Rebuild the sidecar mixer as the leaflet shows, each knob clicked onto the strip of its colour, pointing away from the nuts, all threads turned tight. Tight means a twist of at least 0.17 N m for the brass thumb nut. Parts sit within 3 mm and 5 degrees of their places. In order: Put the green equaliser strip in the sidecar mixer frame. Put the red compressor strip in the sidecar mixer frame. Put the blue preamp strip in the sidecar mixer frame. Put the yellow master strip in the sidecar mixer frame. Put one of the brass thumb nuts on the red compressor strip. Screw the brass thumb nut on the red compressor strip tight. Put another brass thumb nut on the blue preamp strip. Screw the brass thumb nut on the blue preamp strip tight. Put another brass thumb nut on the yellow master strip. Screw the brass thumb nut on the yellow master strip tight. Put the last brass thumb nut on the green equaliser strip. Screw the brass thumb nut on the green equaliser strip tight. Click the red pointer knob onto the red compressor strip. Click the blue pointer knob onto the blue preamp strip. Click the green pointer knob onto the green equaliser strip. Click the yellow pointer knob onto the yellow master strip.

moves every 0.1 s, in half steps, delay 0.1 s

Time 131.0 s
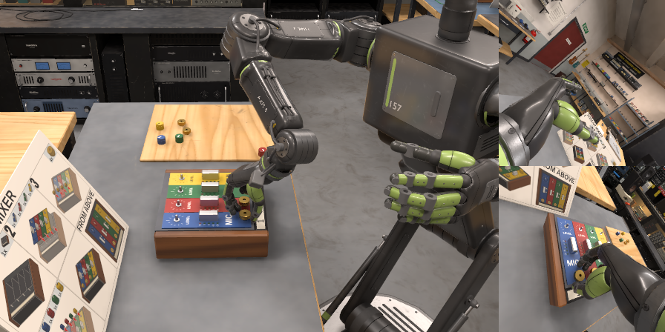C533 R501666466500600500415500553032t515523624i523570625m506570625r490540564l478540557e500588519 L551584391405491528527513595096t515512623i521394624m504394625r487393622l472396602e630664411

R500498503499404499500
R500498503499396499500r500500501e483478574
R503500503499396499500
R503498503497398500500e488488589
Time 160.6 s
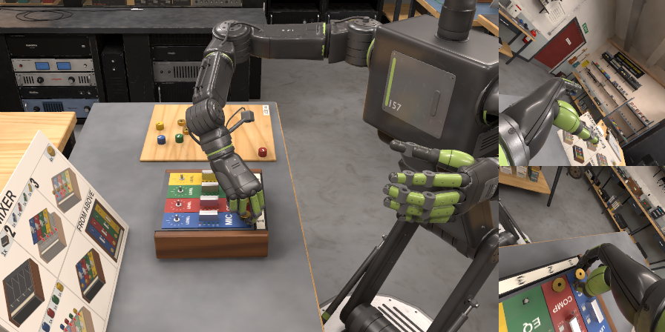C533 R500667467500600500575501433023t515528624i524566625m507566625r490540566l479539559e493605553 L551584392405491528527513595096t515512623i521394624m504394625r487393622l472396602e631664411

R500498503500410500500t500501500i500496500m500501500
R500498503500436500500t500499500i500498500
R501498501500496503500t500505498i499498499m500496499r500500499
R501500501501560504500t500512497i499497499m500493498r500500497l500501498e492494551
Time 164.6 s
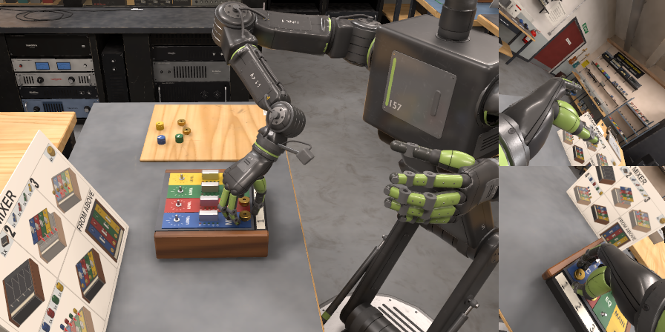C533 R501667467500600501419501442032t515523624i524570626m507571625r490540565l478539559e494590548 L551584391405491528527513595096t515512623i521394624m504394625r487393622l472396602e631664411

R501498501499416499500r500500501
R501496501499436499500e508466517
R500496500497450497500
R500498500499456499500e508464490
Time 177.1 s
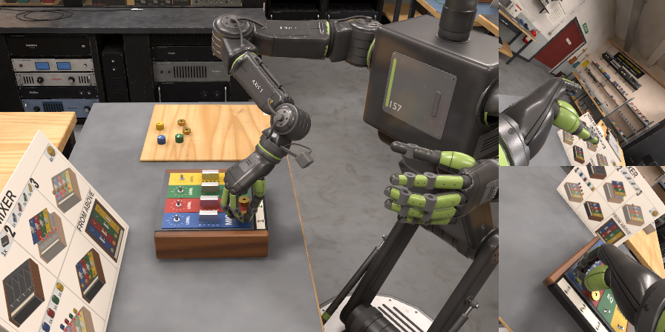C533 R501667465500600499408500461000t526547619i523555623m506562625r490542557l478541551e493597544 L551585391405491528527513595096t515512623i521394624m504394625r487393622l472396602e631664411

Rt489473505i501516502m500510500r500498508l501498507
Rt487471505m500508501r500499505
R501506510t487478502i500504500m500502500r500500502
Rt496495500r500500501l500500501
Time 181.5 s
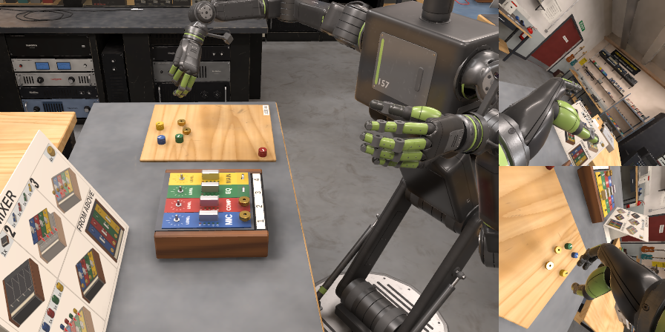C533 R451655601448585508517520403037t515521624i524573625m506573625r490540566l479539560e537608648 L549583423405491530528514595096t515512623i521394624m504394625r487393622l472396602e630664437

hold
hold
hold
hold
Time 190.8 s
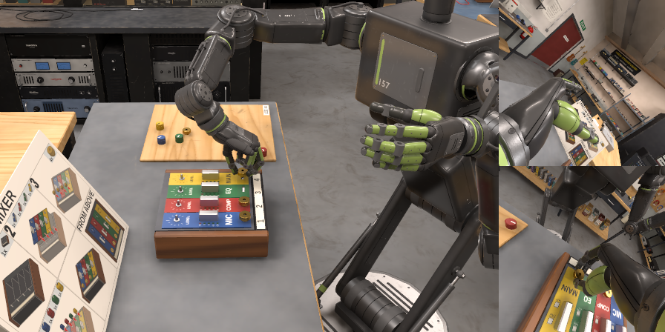C533 R499666505500600500600500499017t516531624i524563625m506563625r490543556l478542551e495600571 L549584421405491530528513595096t515512623i521394624m504394625r487393622l472396602e630664440

R501502501500588500500e496494579
R500498503500606500500
R500498503500608500500e507480594
R501498501500602500500
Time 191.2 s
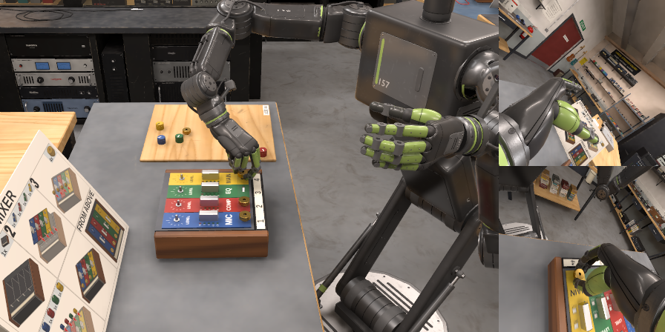C533 R499666505500600501581501441017t516531624i524563625m506563625r490543556l478542551e494598584 L549584422405491530528514595096t515512623i521394624m504394625r487393622l472396602e630664440

R501500501500594500500e513460556
R501500501500578500500
R500498500500558500500
R500500500500546500500
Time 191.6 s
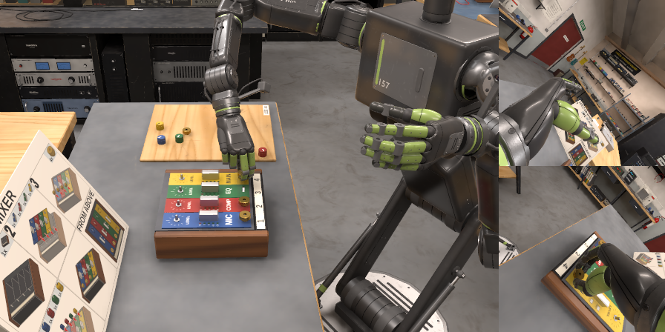C533 R499666506500600501525501403017t516531624i524563625m506562625r490543556l478542551e497588597 L549584421405491530528513595096t515512623i521394624m504394625r487393622l472396602e629664440

R501500499499540501500
R501500501500540500500
R501500501501542499500e505470488
R503500500501544499500e498506504
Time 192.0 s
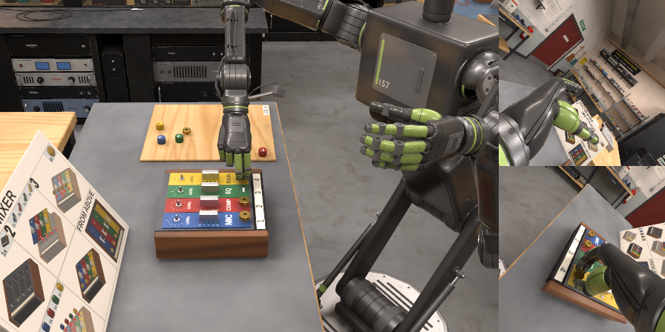C533 R499666506500600500494500400017t516530624i524562625m506562625r490543556l478542551e499579595 L549584421405491530528513595096t515512623i521394624m504394625r487393622l472396602e630664440

R501500501500546500500e493538517
R501500501501546501500e492552518
R501500501501548501500e491558511
R501500501501560501500e490564498
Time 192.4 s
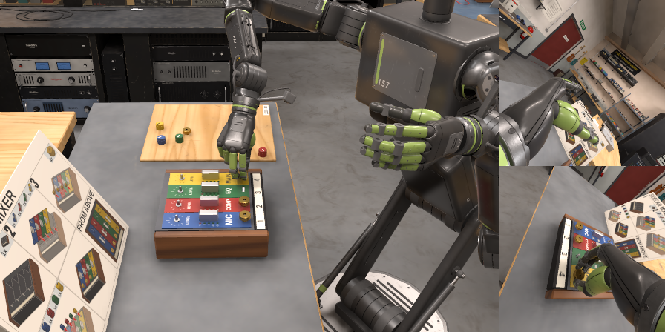C533 R499666506500600500460500408017t515530624i524562625m506562625r490543556l478542551e497588598 L549584422405491530528513595096t515512623i521394624m504394625r487393622l472396602e630664440

R500500503501584501500
R500500503501604501500
R500500503501610501500
R499500501501612501500e491514395
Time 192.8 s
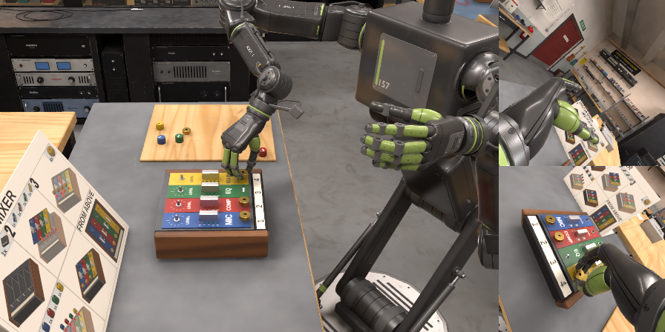C533 R499666506500600499410500456017t515530624i524562625m506562625r490543556l478542551e494597586 L549584421405491530528513595096t515512623i521394624m504394625r487393622l472396602e629664439

R499500501501612501500e500504387
R499500501503612500500
R500500503503610500500i499494499m500495499e515498403
R500498503503598500500t501509498i500497499m500497499e520468415
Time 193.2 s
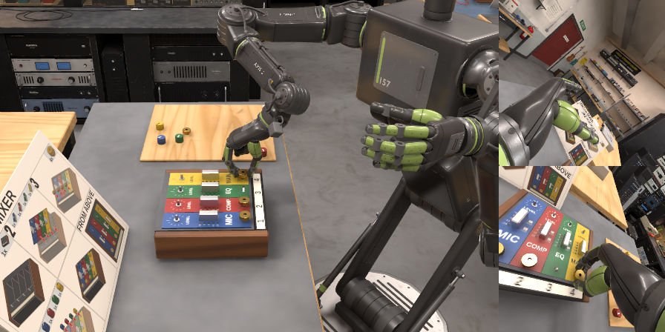C533 R500666505500600499404501528017t514530624i524561625m506562624r490543556l478542551e495598570 L549584421405491530528513595096t515512623i521394624m504394625r487393622l472396602e630664440

R497496503503572500500t501501500i500500499m500499500e519456440
R497494503503542500500t501498500i500502500m500502500e515466463
R498494504501518499500t502496500i500505501m500504500
Rt502495500i500507501m500507500r500499502l500499501
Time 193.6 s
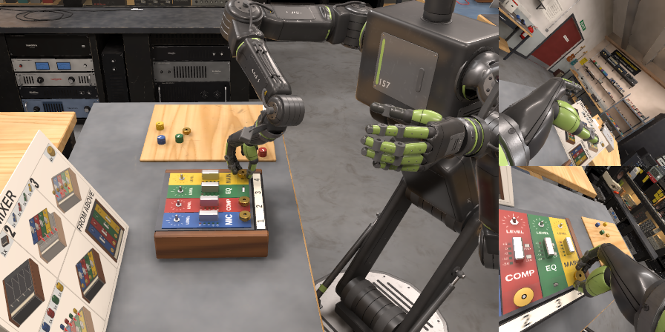C533 R499666505499600500426500568023t514526625i524563625m507564625r490543556l478542551e498591556 L549584421405491530528513595096t515512623i521394624m504394625r487393622l472396602e630664440

Ri500506500m500506500l500499504
Rr500498506l500499503
Rt500500499i500502500r500499504l501499505
R503500500500490500500l500500503
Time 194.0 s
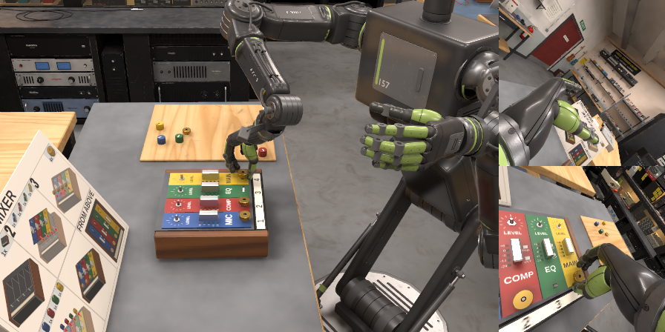C533 R499666505500600500427500568032t515523625i524569625m507570625r490541560l478540554e498591556 L549584421405491530528513595096t515512623i521394624m504394625r487393622l472396602e630664440

R504500499500474500500t500501500r500500502l500500503
R504500502500446500500r500500502l500500502
R503498503500416500500r500500502e492476545
R501498504499402499500r500500502
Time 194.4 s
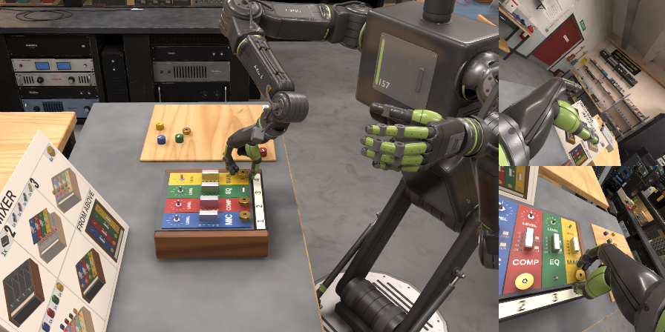C533 R500666505500600501410500543031t515523624i524570625m507570625r490541563l478540558e498590559 L549584421405491530528513595096t515512623i521394624m504394625r487393622l472396602e630664440

R501498504499398499500r500500502l501500501e490478579
R501498501497398500500
R501498501497396500500l500499501e498488596
R501498501499396499500l500499501
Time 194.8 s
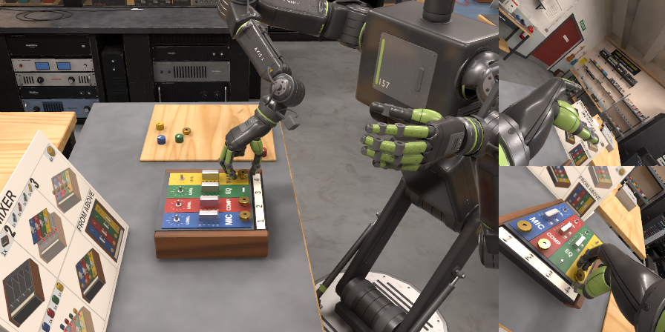C533 R500666505500600500406500467031t515524624i524570625m507570625r490541565l479540559e496585575 L549584421405491530528513595096t515512623i521394624m504394625r487393622l472396602e630664440

R503496503499398499500r500499501e508490590
R503498503499406499500
R501498501497418497500e512472535
R500498500497428497500
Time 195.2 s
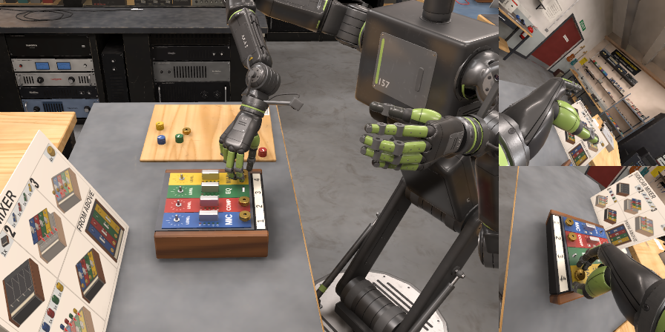C533 R500666506500600501453501412031t515524624i524570625m507570625r490540566l478539560e497582593 L549584422405491530528514595096t515512623i521394624m504394625r487393622l472396602e630664440

R499496499496442498500e515444478
R499496499497458500500e513452470
R497496500499468501500
R499496501499472501500
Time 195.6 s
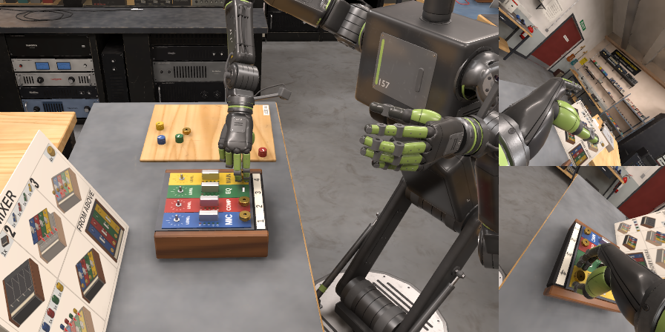C533 R500666505500600500494500400031t515524624i524570625m507570625r490540566l478539560e501571589 L549584421405491530528513595096t515512623i521394624m504394625r487393622l472396602e630664440

R501498501500470500500
R503500503500468500500
R500498503500466500500e486574532
R501496501500452500500e486590523
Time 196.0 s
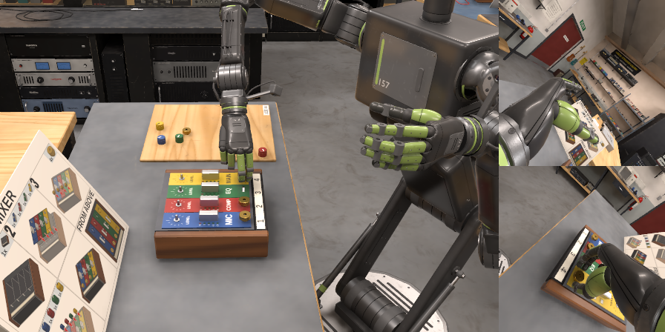C533 R499666505500600500514500401031t515524624i524570625m507570625r490540566l478539560e498580594 L549584421405491530528513595096t515512623i521394624m504394625r487393622l472396602e630664440

R501498501499434501500e487596506
R500498503497420500500t500505500i500496500m500495500e488582481
R500496503499408499500
R501498501500400500500t500505500i500496500
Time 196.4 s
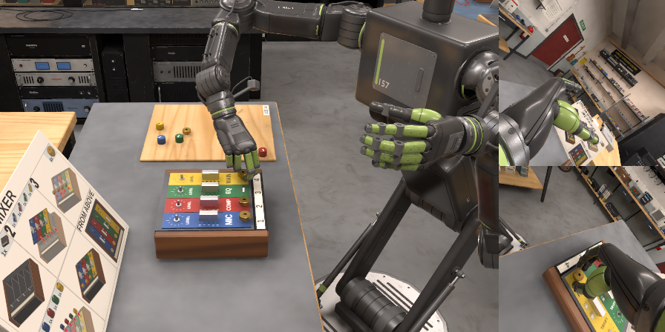C533 R499666506500600500561500421027t515526625i524568625m507568625r490540566l478539560e496598596 L549584422405491530528513595096t515512623i521394624m504394625r487393622l472396602e630664440

R501498501499396501500t500505500i500496500m500495500
R501498501499402501500t500504500i500496500e497508411
R501496501500420500500t500499500i500495500m500501500
R501496501501456501500t500503499i499499500m500499499
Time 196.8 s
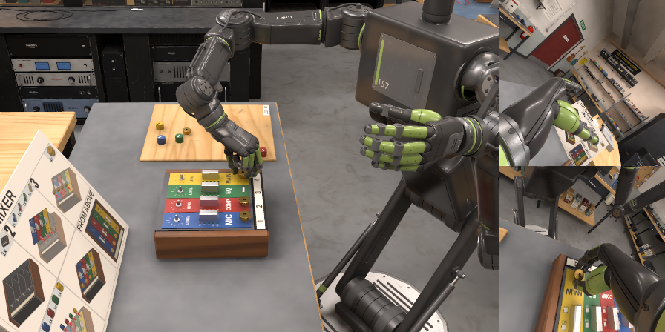C533 R499666505501600499598499483020t516529625i524564625m506564626r490540566l478539560e494604579 L549584421405491530528513595096t515512623i521394624m504394625r487393622l472396602e629664439

R501498501501524501500t500509497i499498499m500496498r500501498l500500499
R501500501501582501500t500514496i499496498m500494498r500500497l501500497e498494569
R503498503501604501500t500510497i499497499m500496499r500500497
R503498503501606501500t502511497i499496499r500500497l501501497e505482589
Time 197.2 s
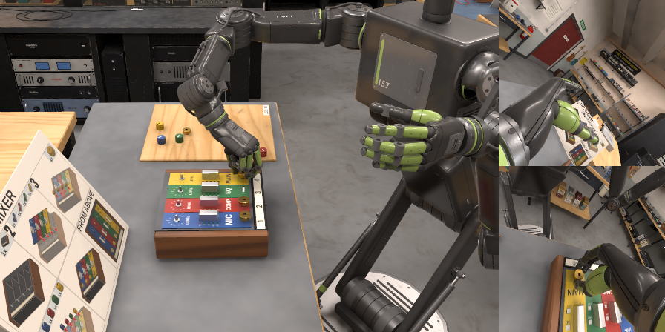C533 R499666505500600500590500456018t514530624i524563625m507563625r490540564l479539558e494604581 L549584421405491530528513595096t515512623i521394624m504394625r487393622l472396602e630664440

R503498500500604500500t503512497m499495498r500500497l501501497
R504498499499598501500t503513497i499494499m499494498r500500497e513456559
R504498499499580501500t503515496i499494498m499493498r500500497l500500498
R504498499500562500500m500494498r500500497l500500498
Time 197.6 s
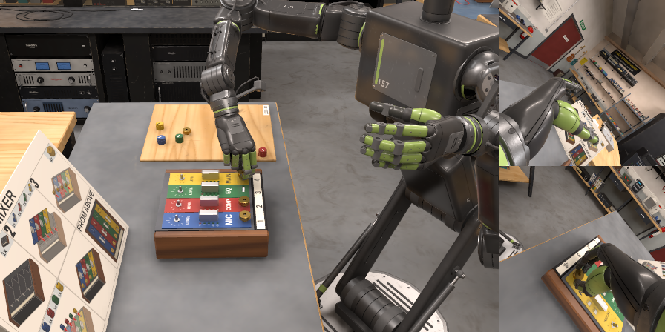C533 R499666506500600501536501407017t514530624i523563625m506562625r490540560l479540555e496597598 L549584422405491530528514595096t515512623i521394624m504394625r487393622l472396602e630664440

R504500499500556500500l500500498
R504500499500554500500r500501498l500501498
R506498500500554500500e501504507
R504498499500556500500e498532510
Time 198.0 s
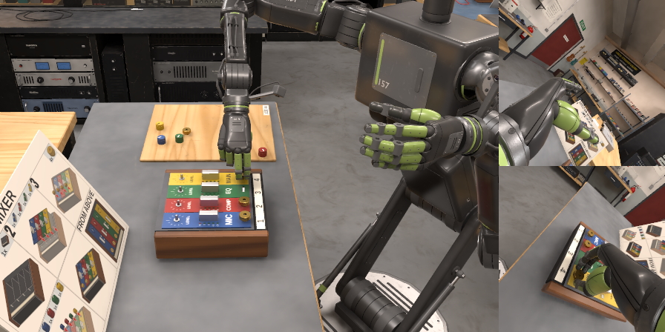C533 R499666506500600501495501400017t514530624i523562625m506562625r491541558l479540552e498590600 L549584422405491530528513595096t515512623i521394624m504394625r487393622l472396602e629664440

R503500500501558501500t504515496r499501499l500501499
R503500500501566501500
R504500499501580501500
R503500497501590501500r500502499
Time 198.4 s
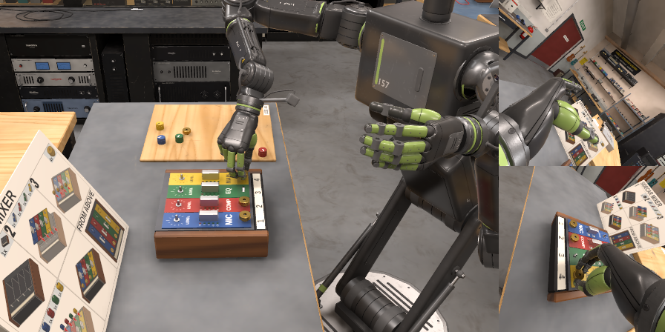C533 R499666506501600500442501419017t514531624i523563625m506562625r490542557l478542551e496596598 L549584422405491530528513595096t515512623i521394624m504394625r487393622l472396602e630664440

R501500499501598501500e486510416
R501500499501604504500
R501500499503606503500
R500500497501606501500e501522394
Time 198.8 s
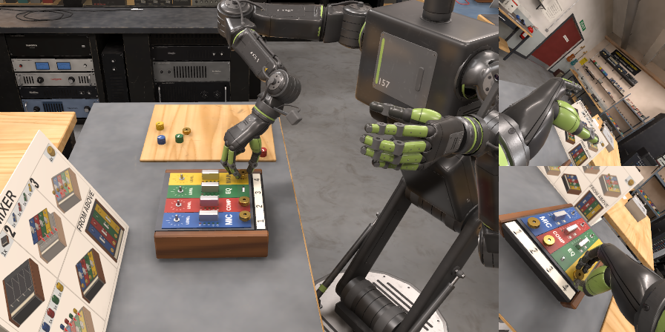C533 R500666505501600499404500472017t514531624i523563625m506562625r490543556l478542551e494598585 L549584421405491530528513595096t515512623i521394624m504394625r487393622l472396602e630664440

R500500500501606501500e510498397 Le499500499
R500498500504598502500t503510497i500497499m500496498e515468406
R500498500504574502500t501502500i500499500m500499500e516456429
R500498500501548501500t500498500i500502500m500501500e514464455
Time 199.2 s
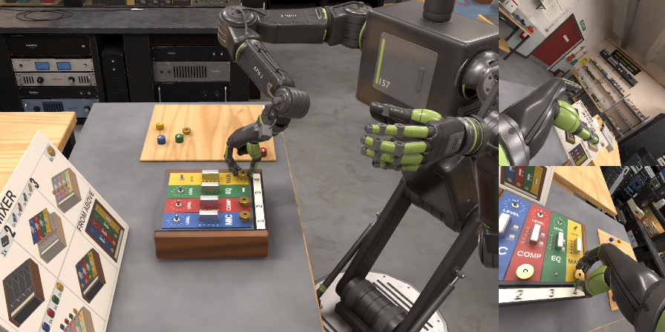C533 R500666505501600500410501544017t514530624i524563625m506563625r490543556l478542551e496598564 L549584421405491530528513595096t515512623i521394624m504394625r487393622l472396602e630664440

R501498501501524501500t500496500i500504500m500503500
Rt501493500i500507500m500506500r500499501l500500501
Ri500507500m500506500r500497503l500498504
R500498503t501497500i500503500r500497504l500499503
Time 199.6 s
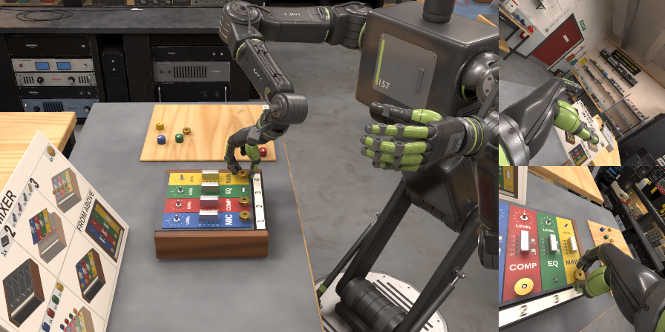C533 R500666505500600500418500557028t514525625i524568625m506568625r490542557l478542552e497593558 L549584421405491530528513595096t515512623i521394624m504394625r487393622l472396602e629664440

R500498503500494500500r500499506l501498505
R500498503499480499500r500500504l500500503
R500498503499456499500r500500503l500500503
R500498503499424501500r500500502l500500502e492474548
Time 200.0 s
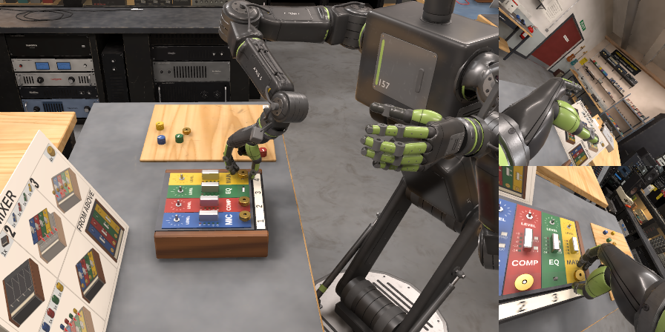C533 R500666505501600500409500542032t515523624i524570625m506571625r490540563l478540557e497593561 L549584421405491530528513595096t515512623i521394624m504394625r487393622l472396602e629664440

R500498503499400501500r500500502
R503498503499390499500r500500502
R503498503499388499500r500500502l501500501e495486605
R503498503499388499500
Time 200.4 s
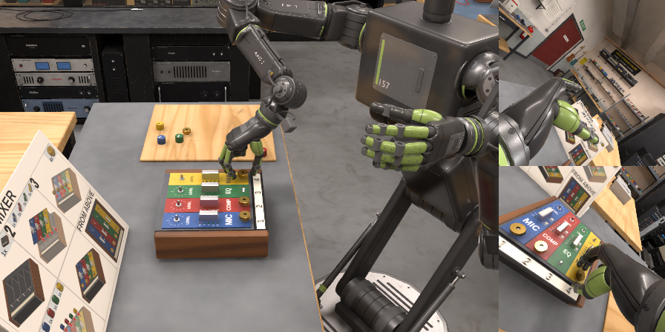C533 R500666505500600501406500465032t515523624i524570625m506571625r490540565l478540559e495588580 L549584421405491530528513595096t515512623i521394624m504394625r487393622l472396602e630664440

R503498503499392499500e509488597
R501498501496402498500
R500496500496412498500e513476547
R500496500497428500500
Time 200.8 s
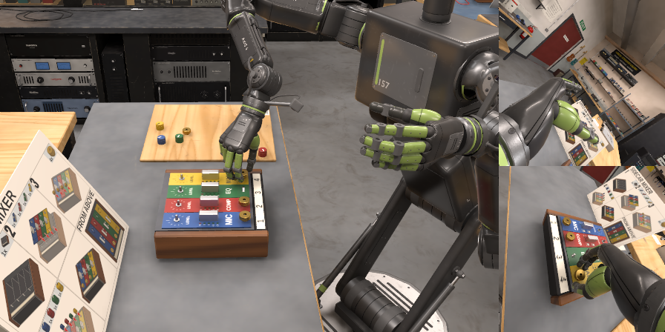C533 R500666505500600501449501414032t515523624i524570625m506571625r490540566l479540559e497586594 L549584422405491530528513595096t515512623i521394624m504394625r487393622l472396602e629664440

R500494500497448500500e510458496
R501496501499460499500
R500496500499464499500
R500498500500466500500e502488487
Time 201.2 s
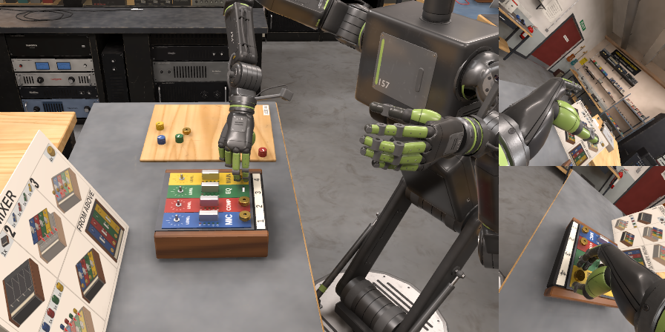C533 R500666505500600500486500401032t515523624i524570625m506571625r490540566l479540559e499578594 L549584421405491530528513595096t515512623i521394624m504394625r487393622l472396602e630664440

R499498501499466501500
R501500501500460500500e486568532
R501498501500450500500e484594533
R501496504499440499500e488596519
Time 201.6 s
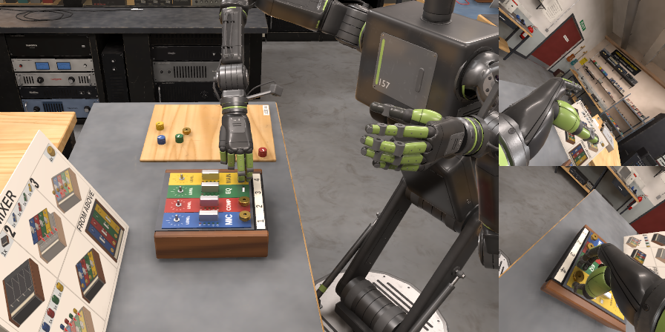C533 R500666505500600501515501401032t515523624i524570625m506571625r490540566l479540559e498582596 L549584421405491530528513595096t515512623i521394624m504394625r487393622l472396602e630664440

R501496504497434500500t500503500m500498500e490586498
R500498503499422501500t500505500i500497501m500496500
R500498500499406501500t500505500m500496500
R501498499499394501500t500505500i500496500m500496500
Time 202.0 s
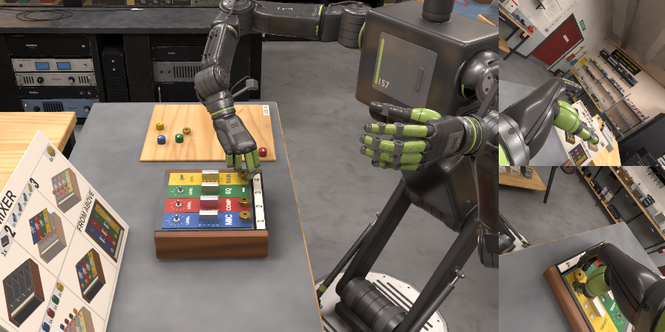C533 R499666506500600500564500423027t515527624i524569625m506568625r490540566l479540559e496600596 L549584422405491530528513595096t515512623i521394624m504394625r487393622l472396602e630664440

R501498501500388500500t500504500i500494500m500496500e494516401
R501498501500402500500t500504500i500494500m500496500
R501496501500426500500t500499500i500495500m500498500
R501498501501482501500t500504499i500498499
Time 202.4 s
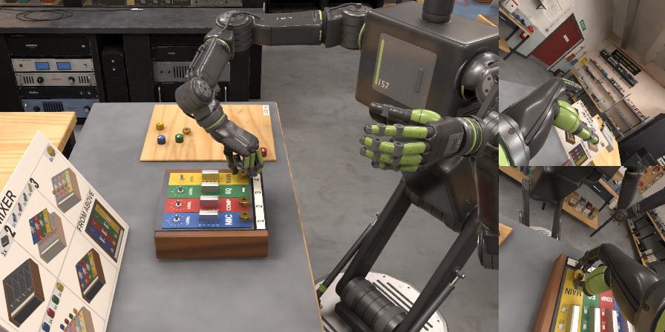C533 R499666505501600499599499488020t515529625i524563626m506564625r490540566l479540559e494604577 L549584421405491530528513595096t515512623i521394624m504394625r487393622l472396602e629664440

R501500501503552503500t500510497i499497499m500498499r500500498l500500499e498488542
R501498501503594503500t501516495i499495498m500495498r500500497l500500497
R503498503501606501500t502515496
R504498502499604501500t503515496i499493498m500495498r500500497e508484590
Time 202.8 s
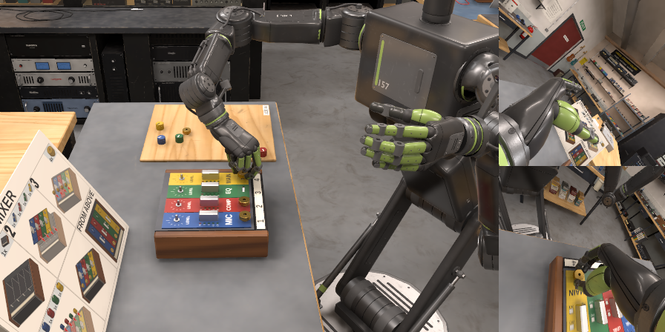C533 R499666505500600501586501449018t514530624i524563626m506563625r490540564l479540557e494603583 L549584421405491530528513595096t515512623i521394624m504394625r487393622l472396602e629664439

R503498500499602501500r500500497l501501498
R504498499500592500500l501501498e512452549
R504498499500574500500r500500497l500501498
R504498499500560500500
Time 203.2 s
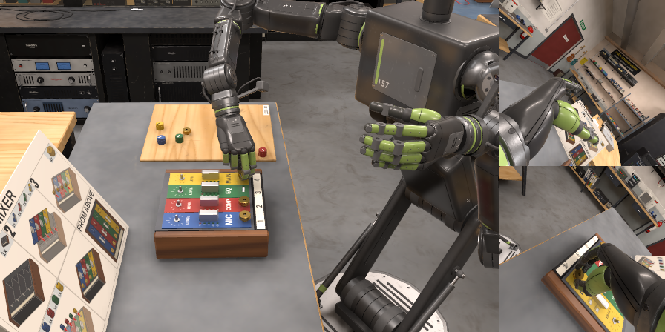C533 R499666506500600501526501403017t514530624i524563625m506563625r490540560l479541554e497594600 L549584422405491530528513595096t515512623i521394624m504394625r487393622l472396602e629664440

R504500499500556500500m500495498r500501497l500500498
R504500499501556501500e501494504
R504498499501556501500t504515496l500501498e499526511
R504500499500558503500r499501498l500501498
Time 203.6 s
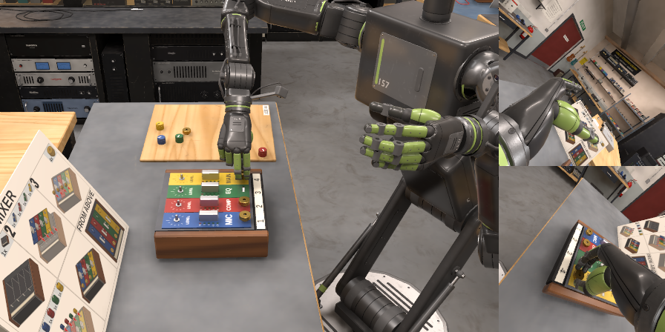C533 R499666506501600501489501401017t514530624i524562625m506563625r490541558l479541553e497591601 L549584421405491530528513595096t515512623i521394624m504394625r487393622l472396602e630664440

R504500499500562503500
R503498497501574501500
R501500499501586501500i498494498r500502499
R501500499501596501500
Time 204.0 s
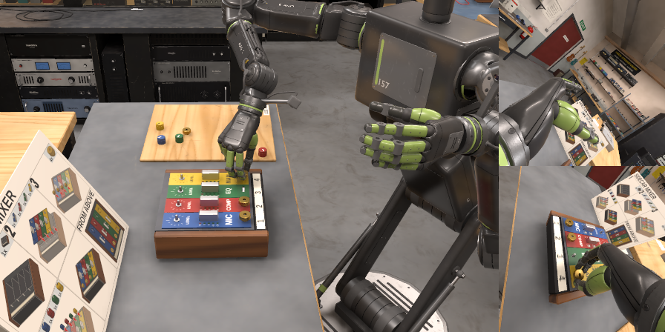C533 R499666506501600500441501419017t514531624i524562625m506563625r490542556l478542551e497597600 L549584422405491530528514595096t515512623i521394624m504394625r487393622l472396602e629664439

R501500499503604503500e485514406
R500500497503606503500
R499498499503606503500e499516391
R500500500503606503500e505500393
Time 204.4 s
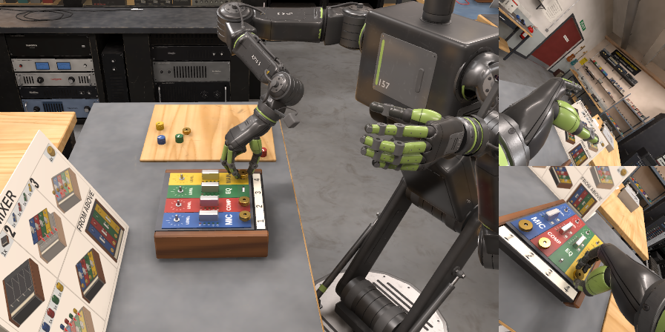C533 R500666505501600499400501494017t515530624i523563625m506563624r490543555l478542551e494601577 L549584421405491530528513595096t515512623i521394624m504394625r487393622l472396602e629664439

R500500500503606503500t503513496i499494498m500496498e515470395
R500498500503584503500t501505499i500498500m500498500e517454417
R500498500503558500500t500499500i500501500m500501500e516458446
R499498501503532500500t500497500i500503500m500503500
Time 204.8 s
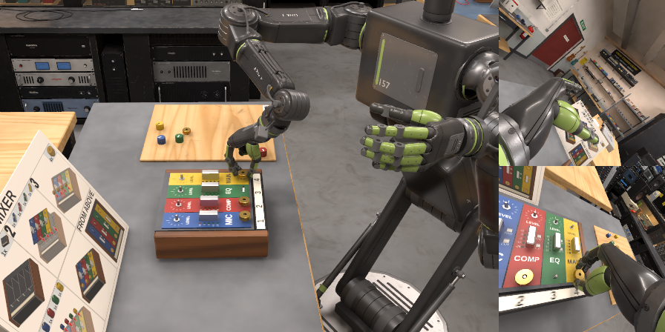C533 R500666505500600499413500550019t514530624i524564626m506564625r490543555l478542551e496596562 L549585421405491530528513595096t515512623i521394624m504394625r487393622l472396602e630664440

Rt501495500i500504500m500504500
Rt501493500i500507500m500507500r500498504l500499503
R501498504500500500500t501495500i500505500m500504500
Rt500498500i500502500m500502500r500498507l501498506
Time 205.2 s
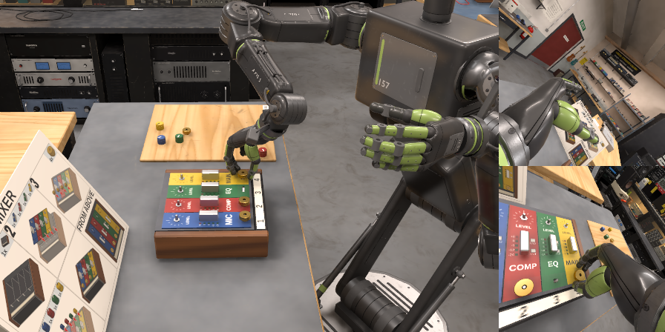C533 R500666505500600500418500558032t515523625i524570625m506571625r490542558l478541553e497593558 L549584421405491530528513595096t515512623i521394624m504394625r487393622l472396602e630664440

Rr500500504
R500498503500486500500r500500504l500500503
R500498503500466500500r500500502l500500502e498484515
R500496503499436501500r500500502l500500502
